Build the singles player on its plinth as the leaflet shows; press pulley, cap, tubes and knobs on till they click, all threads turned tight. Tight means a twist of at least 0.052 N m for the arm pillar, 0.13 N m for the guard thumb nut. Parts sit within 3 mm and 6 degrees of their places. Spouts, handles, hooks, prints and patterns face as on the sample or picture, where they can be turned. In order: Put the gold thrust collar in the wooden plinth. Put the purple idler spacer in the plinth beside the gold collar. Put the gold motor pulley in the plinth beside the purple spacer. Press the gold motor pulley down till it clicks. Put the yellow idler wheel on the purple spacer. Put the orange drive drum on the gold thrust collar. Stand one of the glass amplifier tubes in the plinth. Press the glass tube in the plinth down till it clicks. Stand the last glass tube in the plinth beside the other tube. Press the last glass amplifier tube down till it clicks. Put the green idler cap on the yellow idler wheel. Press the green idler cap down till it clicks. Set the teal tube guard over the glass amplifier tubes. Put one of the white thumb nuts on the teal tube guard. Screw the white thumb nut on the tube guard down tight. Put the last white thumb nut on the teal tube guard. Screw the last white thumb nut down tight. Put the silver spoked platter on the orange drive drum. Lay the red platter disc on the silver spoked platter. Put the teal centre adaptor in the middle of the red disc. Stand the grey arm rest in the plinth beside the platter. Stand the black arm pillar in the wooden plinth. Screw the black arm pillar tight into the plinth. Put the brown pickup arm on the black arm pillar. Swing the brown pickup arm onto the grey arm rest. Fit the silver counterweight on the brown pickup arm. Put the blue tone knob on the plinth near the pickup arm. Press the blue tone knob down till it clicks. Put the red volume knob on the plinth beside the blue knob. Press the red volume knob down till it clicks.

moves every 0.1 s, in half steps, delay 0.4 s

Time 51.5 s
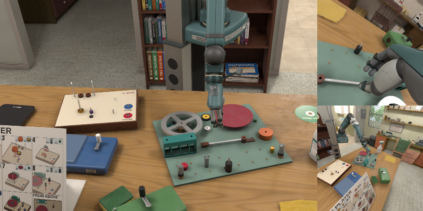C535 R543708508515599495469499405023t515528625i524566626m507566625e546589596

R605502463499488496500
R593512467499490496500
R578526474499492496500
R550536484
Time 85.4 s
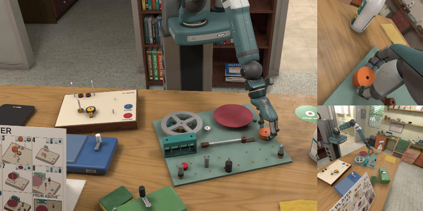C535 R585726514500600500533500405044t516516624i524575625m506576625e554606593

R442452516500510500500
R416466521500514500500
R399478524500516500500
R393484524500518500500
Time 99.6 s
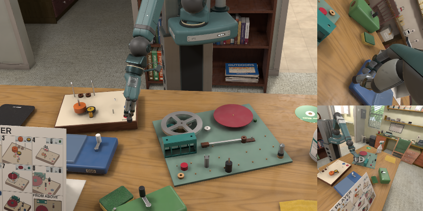C535 R457698520473596503487500401011t515534625i524558625m507561626e502590608

R422498587500520500500
R422498587500520502500
R422498587500522500500
R421498585500522500500
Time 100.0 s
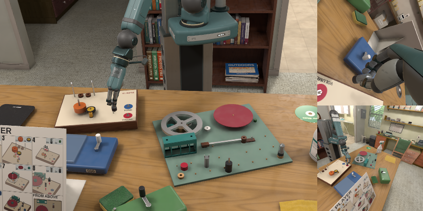C535 R441697538474596507472500404011t515534625i524558625m507561626e496586616

R422498587502522500500
R422498589502522500500
R422498587500522502500t501512497i499496499m499491496
R425502584500520502500
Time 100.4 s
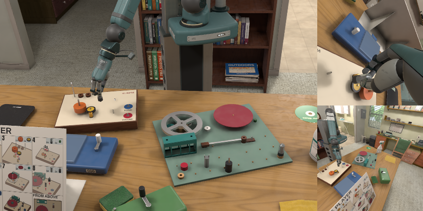C535 R425697557476596511457500410011t515534625i524558625m507561626e491584624

R437520572500516502500
R452540557500512500500
R472548534500508500500
R487544517
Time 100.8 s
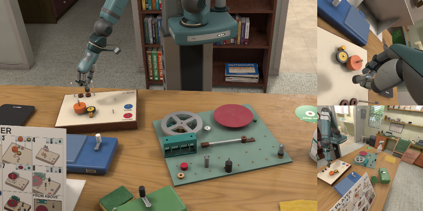C535 R409697575478596515443500418011t516534625i524558626m507561626e485584630

R497526505
hold
hold
R500500502
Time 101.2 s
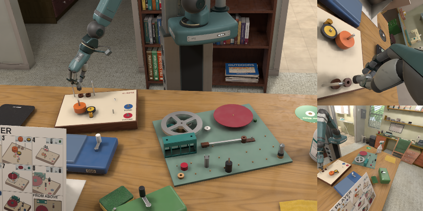C535 R398704587480596517435500424011t516533625i524558626m506560625e478588633

hold
hold
R502500500
R504500501
hold
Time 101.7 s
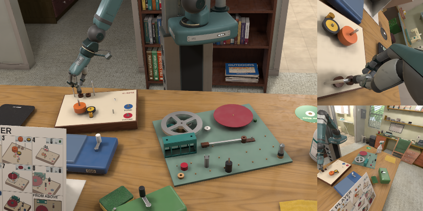C535 R398707587479596517435500424011t516533625i524558626m506560625e476590632

R502500500t499512496i499496498
R502504500
R500510500
R500514500
R500514500
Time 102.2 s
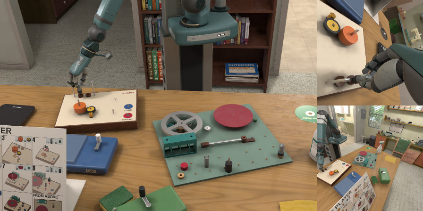C535 R398707588479596517435500424011t516533625i524558626m506560625e476590632

hold
hold
hold
Rt500506499i500498500m500496499
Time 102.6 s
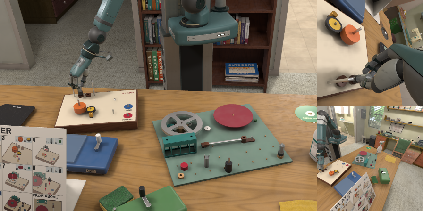C535 R399709588480596517435500424011t515533625i524558625m506560625e475591632

R500500500t500501500i500499500m500499500
Rt500498500i500502500m500502500
Rt500496500i500504500m500504500
Ri500504500
hold
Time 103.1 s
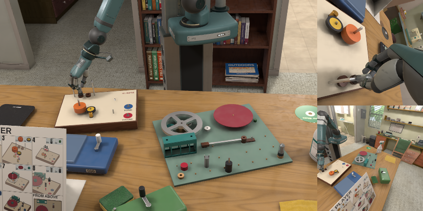C535 R398710588479596517435500424012t515532625i524558625m506560626e475592632

Ri500502500
Rt500500499
R500488500t500501499
R500466500
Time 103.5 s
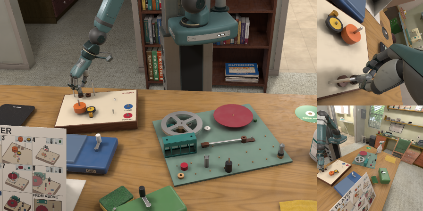C535 R398710588479596517435500424019t515529625i524562625m506564626e475592632

R502450502498502498500
R505446505495508495500
R506458509492516491500t500488500i500512500m500512500
R507478515488522490500i500513500
R509494516484528489500
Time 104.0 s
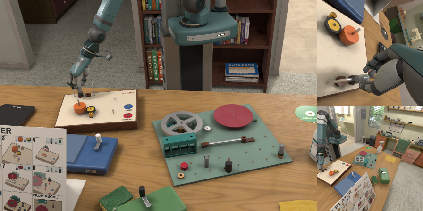C535 R398707587479596517435500424020t515529624i524564625m506564626e477590632

R510500518483530487500
R510502518485528487500
R509504516485528489500
R509512513488522490500
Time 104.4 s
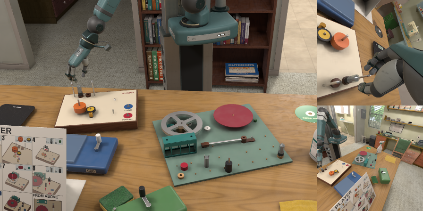C535 R400698589486598513427499431036t515521624i524572625m506573626e481585636

R506526509493514495500
R503528505498506498500
R500516502
R500510500500500500500
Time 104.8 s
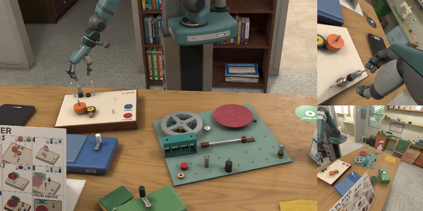C535 R403698592497600503414499449044t515518624i524576625m506576626e482583638

R502516502
R502524502
R503526504
R505536505
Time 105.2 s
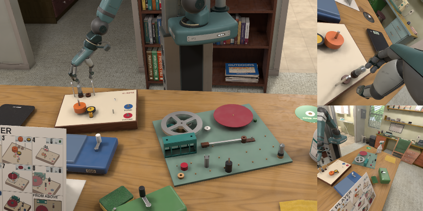C535 R404703593500600499411499454044t515518624i524576625m506576626e480585637

R507544507
R508548509
Ri500502502
R508546509
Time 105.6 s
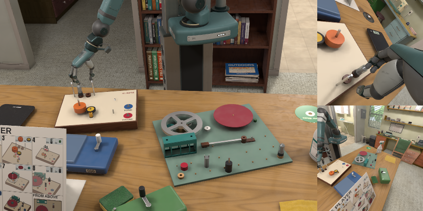C535 R404705593498600498411497455043t515518624i524576625m506576626e478586637

R508546509508500488500
Ri501502503
hold
R504536507i501502503
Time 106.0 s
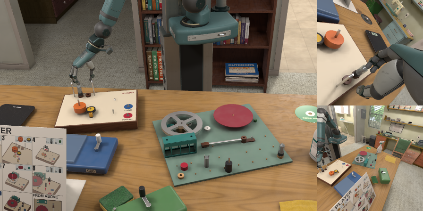C535 R404706593494600496411493455043t515518624i523576624m506576626e478586636

R501520506i502502503
R498502502
R496482501
R493472497507494496500t500511500i500490499m500489499
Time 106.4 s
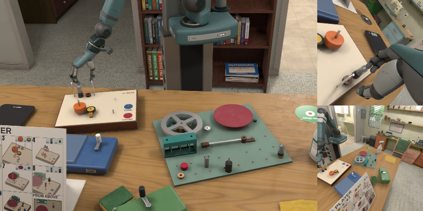C535 R404706593494600496411493455044t515517624i523576624m506576626e478586636

R493472493511486504500t500504500i499490498m500497499
R492480489514478507500t500512498i499487497m500494498
R489486484516474509500t500504500i500495499m500496500
R489490484516472511500t500502500i500498500m500497501
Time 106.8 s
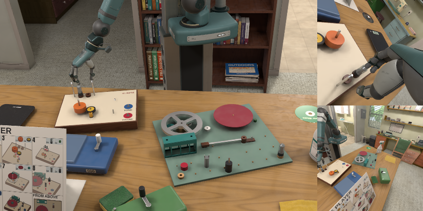C535 R403703593499600499411498454044t515518624i525577627m506576626e480584637

R489492484515474511500t500501501m500497501
R491496486515474511500t500503500i500498500m500499500
R491504486515474511500t501514496i499493498m500494497
R492524489510480510500t500504499i500499500m500498499
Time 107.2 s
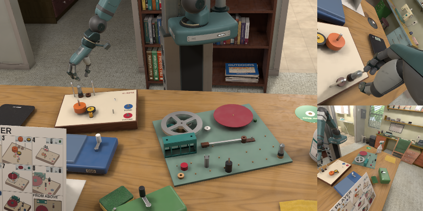C535 R402699591494600507418499442024t515528623i524564625m506569624e481584637

R494548493505490505500t499497501i500503501m500499501
R497556496t499493502
R500548498m500501501
R502532500
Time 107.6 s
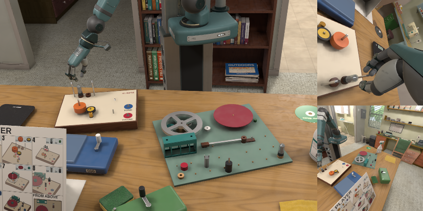C535 R399698589483597516432500427017t516532624i524562625m506565624e480585635

R502514502
hold
R500500500
hold
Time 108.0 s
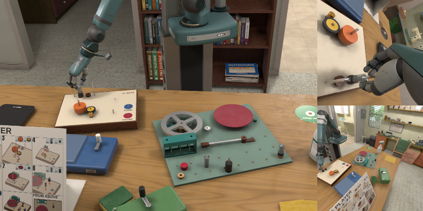C535 R398709588480596518435500424021t515529624i524565626m506565625e475592632

Rt500505500i500494500m500495500
hold
Ri500494500m500495500
Rt500499500i500496500m500499500
Rt500503499i500497499m500498499
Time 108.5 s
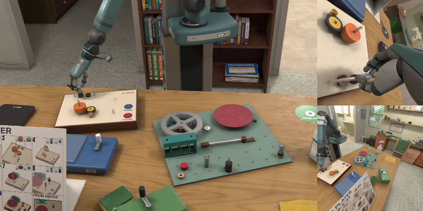C535 R398710588480596517435500424021t515529624i524565626m506565625e475592632

Rt501504499
Rt501506499m500497499
hold
Ri499497499
Rt500504499
R500498500
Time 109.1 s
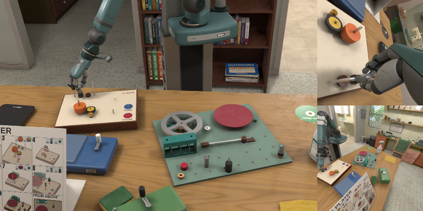C535 R398710588480596517435500424013t515532624i524560626m506561626e475592632

R500496500
R500494500
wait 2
Rt500503499i500498499m500498499
Rt500501500i500499500m500499500
Rt500499500i500501500m500501500
Rt500497500i500504500m500503500
Rt500496500i500505500m500505500
Rm500504500
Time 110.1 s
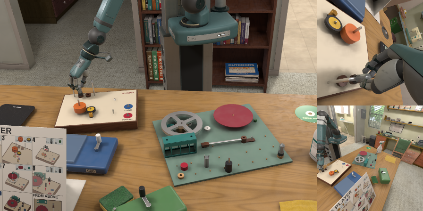C535 R398710588480596517435500424013t515532624i524560625m506561626e475592632

Rt500499500i500503500
hold
R500496500
R500476500m500499500
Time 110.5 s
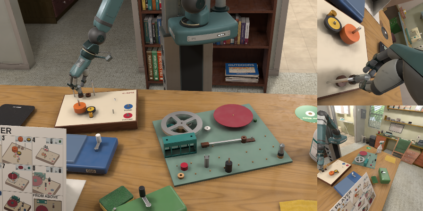C535 R398709588480596517435500424021t515529625i524564626m506565626e475591632

R502454500
R510440498500498500500
R518436490500496500500t500498500i500502500m500502500
R542450477500492500500
R567468466500486500500
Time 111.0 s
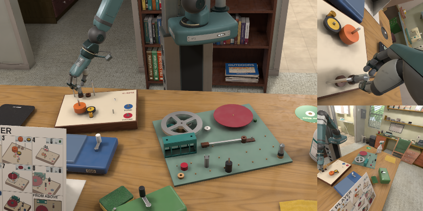C535 R398707588480596517435500424023t515528625i524566626m506566626e476590632

R585486456500484500500
R596500450500482498500
R600508447502480498500
R599508445500478500500
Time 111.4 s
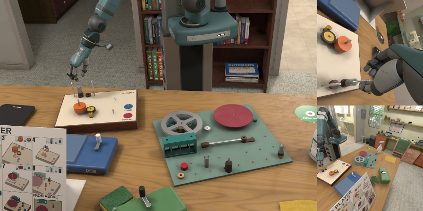C535 R403695585479596517437500422025t515527625i524567626m506567626e484583635

R601508445500478500500
R601508445500478500500
R601508445500476500500
R603508445500476498500
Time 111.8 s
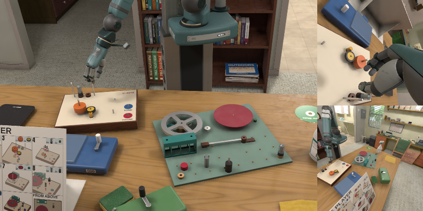C535 R422694576477596514448500414026t515526625i524568626m506567626e493578633

R603508445500476498500
R603508446500476498500
R603508446500476498500
R603508445500474500500
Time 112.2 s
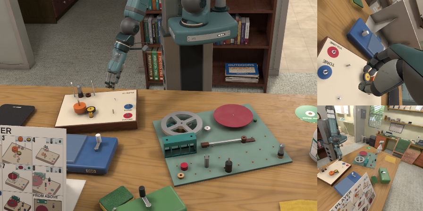C535 R446696563474596509466500406026t515526625i524568626m506567626e502576629

R603508445500474500500
R605508446500476498500
R605508446500476498500
R603508446500476500500
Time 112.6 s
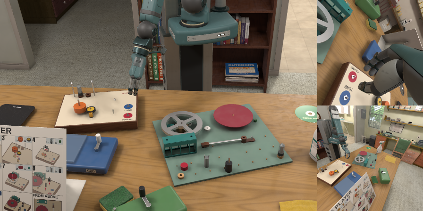C535 R465697553473596505481500402026t515526625i524568626m506567626e508576625

R603508446500476500500
R603506446500476498500
R603506446498478498500
R604508448498478498500
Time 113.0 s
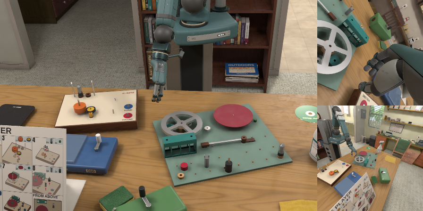C535 R486699542473596500500500400026t515526625i524568626m506567626e514577620

R604508448500478500500
R604508448500478500500
R604508448500480498500
R604508448500480498500
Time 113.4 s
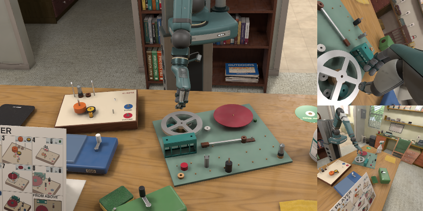C535 R507701530473596495518500402026t515526625i524568626m506567626e522579614

R604508448500482500500
R602508449500482500500
R602506449498482498500
R602506449498484498500
